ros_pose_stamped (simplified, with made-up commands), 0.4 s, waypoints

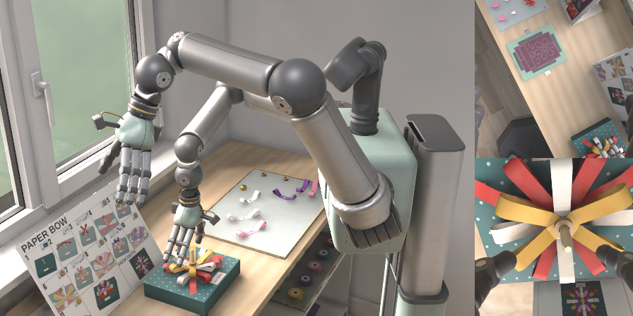R 480 -187 123, 2 2 -100, 44 90 3, 71, tips 0 -43 143, 23 102 129, 0 46 145, -23 101 131. L 589 197 550, 37 23 -90, 52 -85 0, 126, tips 0 76 145, 23 -74 147, 0 -74 147, -23 -74 147. Base. Camera 339 1317 1167, 0 -89 -45, -100 0 -1
right_pose: {position: {x: 0.4803, y: -0.1869, z: 0.1231}, orientation: {x: 0.227, y: 0.974, z: 0.012, w: 0.006}}
right_gripper: {position: 0.0712}
right_thumb: {thumb_x: 0.0000, thumb_y: -0.0432, thumb_z: 0.1429}
right_index: {index_x: 0.0230, index_y: 0.1024, index_z: 0.1291}
right_middle: {middle_x: 0.0000, middle_y: 0.0457, middle_z: 0.1451}
right_ring: {ring_x: -0.0230, ring_y: 0.1009, ring_z: 0.1308}
left_pose: {position: {x: 0.5890, y: 0.1967, z: 0.5505}, orientation: {x: -0.939, y: -0.264, z: -0.212, w: 0.062}}
left_gripper: {position: 0.1261}
left_thumb: {thumb_x: 0.0000, thumb_y: 0.0757, thumb_z: 0.1449}
left_index: {index_x: 0.0230, index_y: -0.0740, index_z: 0.1466}
left_middle: {middle_x: 0.0000, middle_y: -0.0740, middle_z: 0.1466}
left_ring: {ring_x: -0.0230, ring_y: -0.0740, ring_z: 0.1466}
base: {forward: 0.0000, left: 0.0000, turn_left: 0.000}

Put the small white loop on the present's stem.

right_pose: {position: {x: 0.4802, y: -0.1870, z: 0.1231}, orientation: {x: 0.227, y: 0.974, z: 0.012, w: 0.006}}
right_gripper: {position: 0.1261}
right_thumb: {thumb_x: 0.0000, thumb_y: -0.0759, thumb_z: 0.1450}
right_index: {index_x: 0.0230, index_y: 0.1019, index_z: 0.1296}
right_middle: {middle_x: 0.0000, middle_y: 0.0737, middle_z: 0.1469}
right_ring: {ring_x: -0.0230, ring_y: 0.1035, ring_z: 0.1282}
left_pose: {position: {x: 0.5892, y: 0.1968, z: 0.5504}, orientation: {x: -0.939, y: -0.264, z: -0.212, w: 0.062}}
base: {forward: -0.0001, left: 0.0000, turn_left: 0.000}
